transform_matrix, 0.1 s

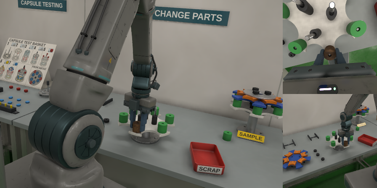R 467 79 90, 0 1 -100, -7 -100 -1, 34. Base. Camera -242 -330 476, 83 47 -30, 52 -85 8
matrix: 0.998 -0.066 0.000 0.467 -0.066 -0.998 0.010 0.079 -0.001 -0.010 -1.000 0.090; gripper: 0.034
base: 0.000 0.000 0.000

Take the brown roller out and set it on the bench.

matrix: 0.998 -0.066 0.000 0.467 -0.066 -0.998 0.010 0.079 -0.001 -0.010 -1.000 0.093; gripper: 0.000
